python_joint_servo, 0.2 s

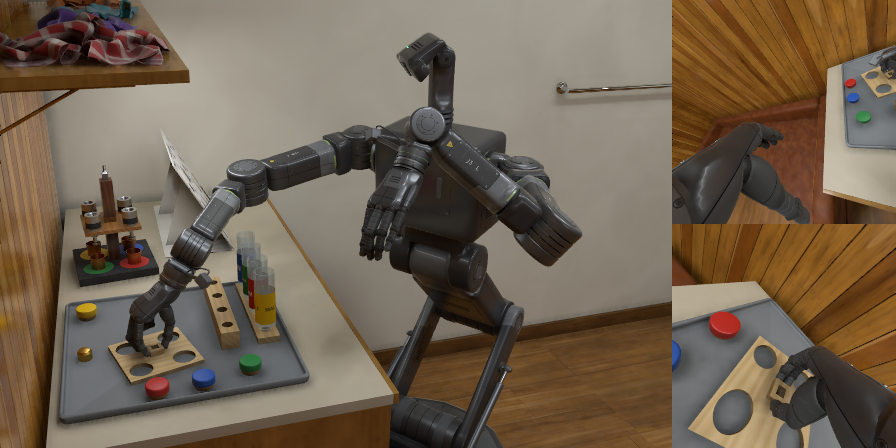R joints 86 26 -92 49 58 -57 55, 715 -272 854, 0 0 -100, 94 -35 0, 25, tips 15 26 124, 24 66 125, 6 66 125, -10 40 61, -21 39 55. L joints 93 34 -52 105 63 -110 56, 499 149 1135, -1 0 -100, -100 0 1, 96, tips 15 12 123, 21 -106 124, 4 -106 125, -13 -107 122, -28 -104 102. Torso joints 265. Base. Camera 1539 786 1665, -75 -54 -38, -59 81 1
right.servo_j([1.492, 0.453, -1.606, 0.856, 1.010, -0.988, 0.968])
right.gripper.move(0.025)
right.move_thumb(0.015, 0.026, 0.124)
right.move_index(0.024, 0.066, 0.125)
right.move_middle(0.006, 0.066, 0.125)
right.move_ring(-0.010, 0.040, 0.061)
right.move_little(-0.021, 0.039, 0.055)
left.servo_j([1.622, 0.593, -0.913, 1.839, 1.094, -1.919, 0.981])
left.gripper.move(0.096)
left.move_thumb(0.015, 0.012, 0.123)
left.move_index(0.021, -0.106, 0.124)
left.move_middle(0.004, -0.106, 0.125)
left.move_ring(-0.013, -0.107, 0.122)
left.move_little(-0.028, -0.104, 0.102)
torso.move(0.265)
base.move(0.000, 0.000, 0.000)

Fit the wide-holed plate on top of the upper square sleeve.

right.servo_j([1.493, 0.453, -1.606, 0.855, 1.012, -0.988, 0.967])
right.gripper.move(0.010)
right.move_thumb(0.017, 0.048, 0.118)
right.move_index(0.023, 0.057, 0.123)
right.move_middle(0.005, 0.057, 0.121)
right.move_ring(-0.010, 0.041, 0.058)
right.move_little(-0.021, 0.039, 0.053)
